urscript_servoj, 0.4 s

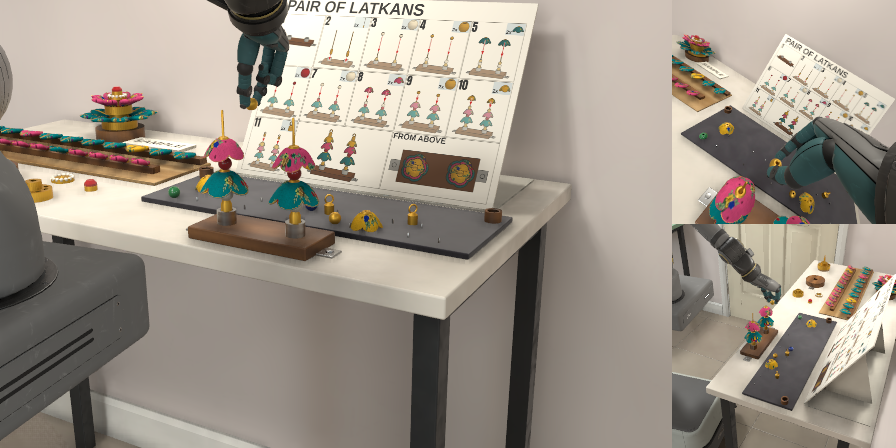R joints 58 10 44 118 33 23 -29, 498 -44 169, 3 31 -95, 99 -15 -2, 4, tips 13 26 105, 13 50 106, 5 37 58. Torso joints 464. Camera -422 -512 344, 89 35 -31, 36 -93 0
servoj([1.0082, 0.1814, 0.7613, 2.0615, 0.5683, 0.3962, -0.5050])
rq_move(241)
set_thumb([0.013, 0.026, 0.105])
set_index([0.013, 0.050, 0.106])
set_middle([0.005, 0.037, 0.058])
set_torso([0.464])

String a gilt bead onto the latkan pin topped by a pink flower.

servoj([1.0938, 0.0141, 0.8160, 2.1641, 0.7625, 0.4800, -0.6399])
rq_move(255)
set_thumb([0.013, 0.031, 0.104])
set_index([0.014, 0.046, 0.104])
set_middle([0.005, 0.037, 0.059])
